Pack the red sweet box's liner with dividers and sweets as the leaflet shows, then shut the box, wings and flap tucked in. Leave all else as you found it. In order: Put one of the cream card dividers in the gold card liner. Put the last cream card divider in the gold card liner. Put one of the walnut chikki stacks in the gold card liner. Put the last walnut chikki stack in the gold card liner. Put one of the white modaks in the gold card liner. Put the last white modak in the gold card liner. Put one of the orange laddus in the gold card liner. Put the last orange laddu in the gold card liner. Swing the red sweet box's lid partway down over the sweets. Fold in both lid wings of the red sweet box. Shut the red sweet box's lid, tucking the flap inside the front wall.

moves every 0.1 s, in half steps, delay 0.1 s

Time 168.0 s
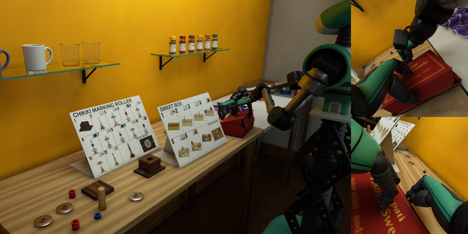C518 R580648691487594468404480481000t512562616i521548625m504540621r487547622l473549609e685585691 L606638677500599510587505450070t515501624i521418625m504416625r488406622l472417609e627609575

Lt500487501i500501500
Lt500491500i500499500
hold
Li500499500
hold
hold
hold
hold
hold
hold
Lt500491501
hold
Lt500492501
Lt500491501
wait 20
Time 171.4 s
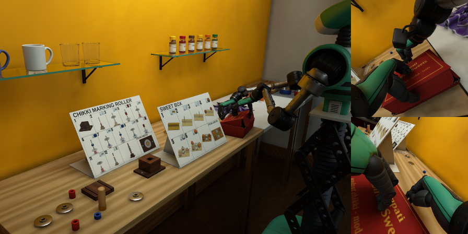C518 R580648691487594468404480481000t512562616i521547625m504540621r487547622l473549609e685585691 L607638676500599510586505450068t515499624i521417625m504415625r488406622l472417609e627609574

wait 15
L493500503l500499500
L489500506500498500500t500493500i500498500m500498500r500501500l500497500
L486500507t500496500i500494500m500496500r500503500l500493499
L484500507500496500500t500496500i500493500m500495500l500492499
L485498505500496500500t500494501l500495499
L487498506500498500500t500492501
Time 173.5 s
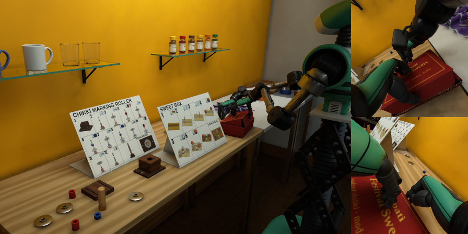C518 R580648691487594468404480481000t512562616i521548625m504540621r487547622l473549609e685585691 L605638678501600509587503452079t515504624i521410625m504411625r488408622l472408608e627608576

L489498504500498500500t500489501
Lt500486501
Lt500485501
Lt500484501
Lt500483500
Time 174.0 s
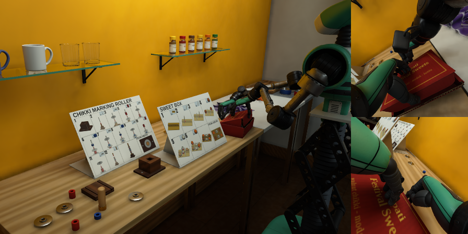C518 R580648691487594468404480481000t512562616i521548625m504540621r487547622l473549609e685585691 L604638678502600509588503452078t515503624i521410625m504410625r488409622l472408608e626608577

Lt500483500
Lt500483500
Lt500484500
hold
hold
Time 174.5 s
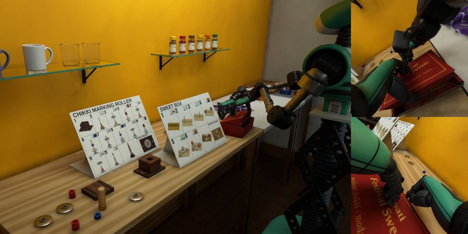C518 R580648691487594468404480481000t512562616i521548625m504540621r487547622l473549609e685585691 L604638678502600509588503452073t515498624i521410625m504410625r488409622l472408608e626608577

Lt500485500
Lt500485501
hold
hold
hold
hold
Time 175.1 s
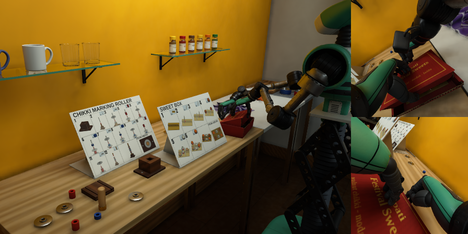C518 R580648691487594468404480481000t512562616i521548625m504540621r487547622l473549609e685585691 L604638678502600509588503452072t515497624i521410625m504410625r488409622l472408608e626608577

hold
hold
Lt500485500
hold
hold
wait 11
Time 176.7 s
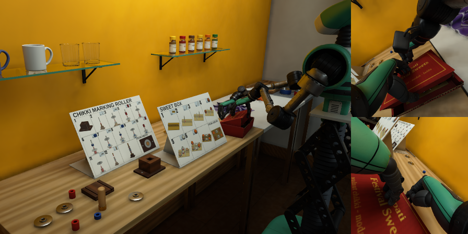C518 R580648691487594468404480481000t512562616i521548625m504540621r487547622l473549609e685585691 L604638678502600509588503452072t515496625i521410625m504410625r488409622l472408608e626608577

hold
Lt500486501
hold
hold
hold
hold
Lt500486500
hold
hold
hold
hold
hold
Lt500487500
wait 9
Lt500487499
hold
Lt500488500
hold
hold
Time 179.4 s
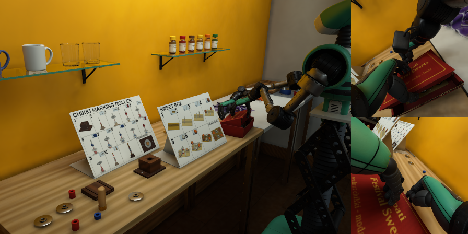C518 R580648691487594468404480481000t512562616i521548625m504540621r487547622l473549609e685585691 L604638678502600509588503452071t515496624i521410625m504410625r488409622l472408608e626608577

hold
hold
hold
Lt500489501
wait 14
Lt501489500
hold
hold
hold
hold
hold
Lt500489500
hold
hold
hold
hold
Lt500489501
hold
L496502499501500504500
